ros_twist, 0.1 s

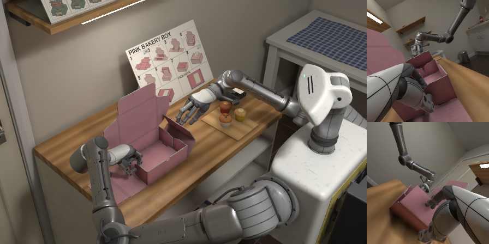R 638 -163 959, 22 53 -82, 3 84 55, 65, tips 13 16 136, 25 96 139, 7 99 135, -11 44 67. L 634 116 900, -17 -39 -90, -5 92 -39, 0, tips 19 -44 122, 19 -60 124, 7 -48 68, -11 -47 60. Base. Camera -237 875 2040, 51 -59 -62, -74 -67 3

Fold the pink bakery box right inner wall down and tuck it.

right_twist: {linear: {x: 0.003, y: 0.131, z: -0.019}, angular: {x: 0.43, y: -0.05, z: 0.00}}
right_gripper: {position: 0.059}
right_thumb: {thumb_x: 0.000, thumb_y: 0.000, thumb_z: 0.000}
right_index: {index_x: -0.001, index_y: -0.032, index_z: -0.009}
right_middle: {middle_x: 0.000, middle_y: -0.021, middle_z: -0.004}
right_ring: {ring_x: 0.000, ring_y: 0.000, ring_z: -0.016}
left_twist: {linear: {x: 0.000, y: 0.000, z: 0.000}, angular: {x: 0.00, y: 0.00, z: 0.00}}
left_gripper: {position: 0.001}
left_thumb: {thumb_x: 0.000, thumb_y: 0.000, thumb_z: 0.000}
left_index: {index_x: 0.000, index_y: 0.000, index_z: 0.000}
left_middle: {middle_x: 0.000, middle_y: 0.000, middle_z: 0.000}
left_ring: {ring_x: 0.000, ring_y: 0.000, ring_z: 0.000}
cmd_vel: {linear: {x: 0.000, y: 0.000}, angular: {z: 0.00}}
